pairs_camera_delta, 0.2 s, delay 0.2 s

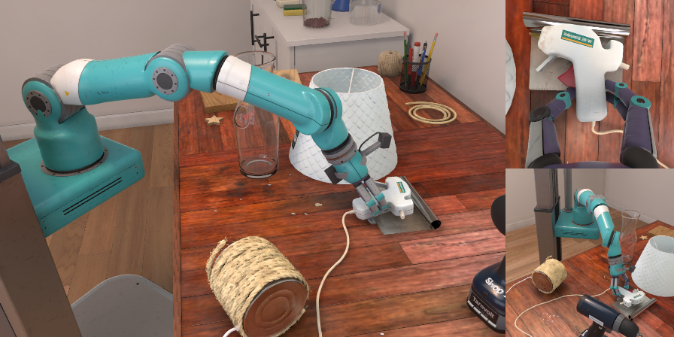R 231 65 890, 54 72 43, 21 39 -90, 35, tips 0 -25 122, 10 24 123, -10 25 123. Camera 573, -5 -85 -53

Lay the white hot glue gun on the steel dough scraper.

position x=+1 y=+9 z=+6 rotation rx=+0.0 ry=+0.1 rz=-0.1 grip=-15 thumb thumb_x=+0 thumb_y=+9 thumb_z=-2 index index_x=+0 index_y=-7 index_z=-2 middle middle_x=+0 middle_y=-6 middle_z=-1
